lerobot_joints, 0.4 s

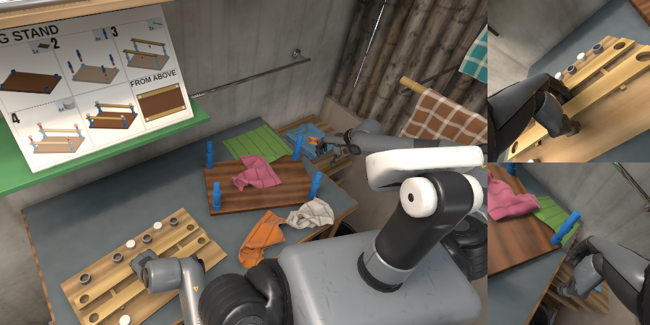R joints 68 71 -89 91 81 -27 16, 666 -288 876, 0 0 -100, 90 43 0, 46, tips 17 16 123, 26 78 124, 6 78 124, -15 78 121. L joints -38 9 2 140 -3 -69 26, 334 382 831, 1 0 -100, -87 -49 -1, 50, tips 16 -13 123, 27 -79 125, 6 -80 125, -15 -79 121. Torso joints 658. Base. Camera -116 283 1730, 67 -20 -71, -23 -97 7
{"right_j1.pos": 68.4, "right_j2.pos": 71.3, "right_j3.pos": -89.0, "right_j4.pos": 91.5, "right_j5.pos": 80.7, "right_j6.pos": -27.1, "right_j7.pos": 16.0, "right_grip.pos": 48, "right_thumb_x.pos": 16.8, "right_thumb_y.pos": 15.5, "right_thumb_z.pos": 123.4, "right_index_x.pos": 26.4, "right_index_y.pos": 77.7, "right_index_z.pos": 124.3, "right_middle_x.pos": 5.6, "right_middle_y.pos": 78.2, "right_middle_z.pos": 124.4, "right_ring_x.pos": -15.4, "right_ring_y.pos": 78.3, "right_ring_z.pos": 121.1, "left_j1.pos": -38.2, "left_j2.pos": 9.2, "left_j3.pos": 2.3, "left_j4.pos": 139.7, "left_j5.pos": -3.3, "left_j6.pos": -68.8, "left_j7.pos": 26.5, "left_grip.pos": 52, "left_thumb_x.pos": 16.4, "left_thumb_y.pos": -13.4, "left_thumb_z.pos": 123.1, "left_index_x.pos": 26.5, "left_index_y.pos": -79.4, "left_index_z.pos": 124.6, "left_middle_x.pos": 5.6, "left_middle_y.pos": -79.5, "left_middle_z.pos": 124.5, "left_ring_x.pos": -15.5, "left_ring_y.pos": -79.4, "left_ring_z.pos": 121.3, "t1.pos": 658.0, "forward.pos": 0.0, "left.pos": 0.0, "turn_left.pos": 0.0}

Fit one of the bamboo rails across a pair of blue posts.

{"right_j1.pos": 68.5, "right_j2.pos": 71.2, "right_j3.pos": -89.0, "right_j4.pos": 91.4, "right_j5.pos": 80.8, "right_j6.pos": -27.2, "right_j7.pos": 15.9, "right_grip.pos": 48, "right_thumb_x.pos": 16.9, "right_thumb_y.pos": 15.6, "right_thumb_z.pos": 123.4, "right_index_x.pos": 26.3, "right_index_y.pos": 78.2, "right_index_z.pos": 124.3, "right_middle_x.pos": 5.6, "right_middle_y.pos": 78.6, "right_middle_z.pos": 124.4, "right_ring_x.pos": -15.5, "right_ring_y.pos": 78.6, "right_ring_z.pos": 121.1, "left_j1.pos": -39.7, "left_j2.pos": 12.2, "left_j3.pos": 1.2, "left_j4.pos": 139.6, "left_j5.pos": -3.0, "left_j6.pos": -67.5, "left_j7.pos": 29.7, "left_grip.pos": 38, "left_thumb_x.pos": 17.2, "left_thumb_y.pos": -16.1, "left_thumb_z.pos": 123.0, "left_index_x.pos": 26.2, "left_index_y.pos": -77.4, "left_index_z.pos": 124.4, "left_middle_x.pos": 5.6, "left_middle_y.pos": -77.4, "left_middle_z.pos": 124.2, "left_ring_x.pos": -15.5, "left_ring_y.pos": -77.7, "left_ring_z.pos": 121.3, "t1.pos": 657.5, "forward.pos": 0.0, "left.pos": 0.0, "turn_left.pos": 0.0}
